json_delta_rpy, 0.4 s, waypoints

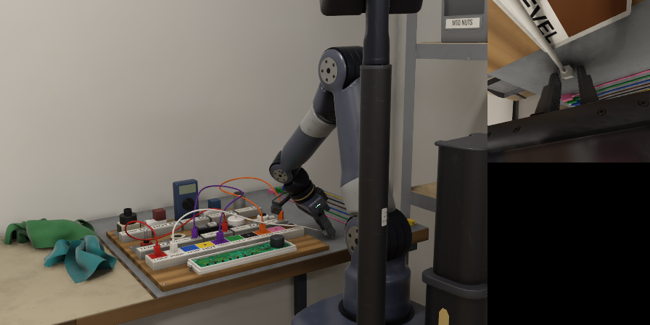R 352 -135 24, -15 -53 -84, 96 -27 0, 25. Base. Camera -724 911 547, 79 -57 -22, -59 -81 -3

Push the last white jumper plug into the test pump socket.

{"arm": {"position": {"x": 0.4, "y": -0.5, "z": -0.6}, "rotation": {"roll": 0.0, "pitch": -0.1, "yaw": 0.0}, "grip": 0.00}}
